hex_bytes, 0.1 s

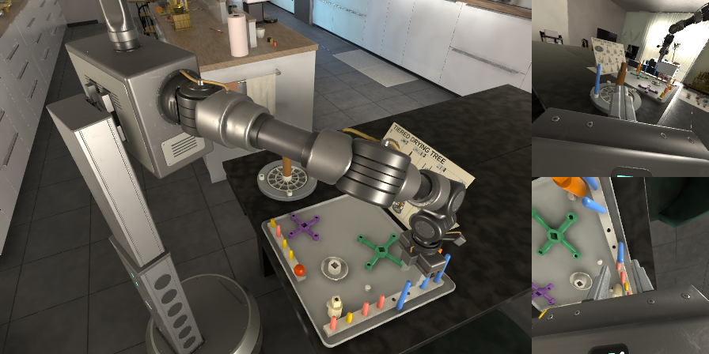R 349 773 506, 0 100 0, 33 0 -94, 38. L -186 765 1267, 88 0 -47, -47 0 -88, 0. Base. Camera 1753, -3 64 77, 100 5 0

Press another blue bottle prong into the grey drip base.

8008048AD800800800A7A800800800800800800FEE800800800
